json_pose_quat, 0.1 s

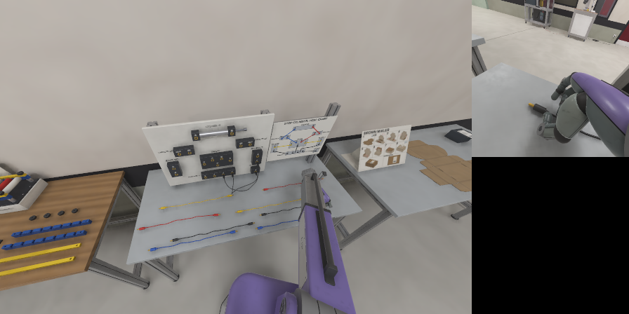R 662 -252 23, 21 -40 -89, -89 -46 0, 12, tips 18 26 104, 18 70 105, 6 36 87, -8 31 78, -18 33 70. Base. Camera 37 188 920, 70 15 -70, 21 -98 0
{"arm": {"position": [0.662, -0.252, 0.023], "rotation": [0.122, 0.831, -0.504, 0.199], "gripper": 0.012, "thumb": [0.018, 0.026, 0.104], "index": [0.018, 0.070, 0.105], "middle": [0.006, 0.036, 0.087], "ring": [-0.008, 0.031, 0.078], "little": [-0.018, 0.033, 0.070]}, "base": [0.000, 0.000, 0.000]}

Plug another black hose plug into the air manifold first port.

{"arm": {"position": [0.665, -0.259, 0.019], "thumb": [0.017, 0.026, 0.104], "index": [0.018, 0.070, 0.106], "middle": [0.006, 0.036, 0.086], "little": [-0.018, 0.032, 0.070]}}
